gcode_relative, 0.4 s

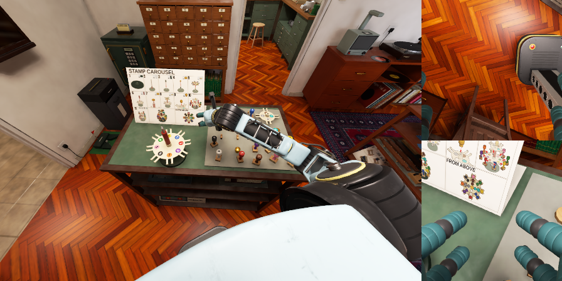R 548 -225 186, 77 -3 -63, -4 -100 -1, 42, tips 19 -29 131, 19 29 131, -19 30 131, -19 -30 131. L 292 450 398, 0 0 -100, 0 -100 0, 112, tips 19 66 131, 19 -66 131, -19 -66 131, -19 66 131. Base. Head -26 52. Camera 119 -32 622, 55 -27 -79, -44 -90 0

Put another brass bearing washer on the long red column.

T1 G91 G1 X-8.4 Y-110.8 Z-20.8 A0.2 B3.1 C-21.9 S42.4
T2 G91 G1 X0.1 Y-0.3 Z0.1
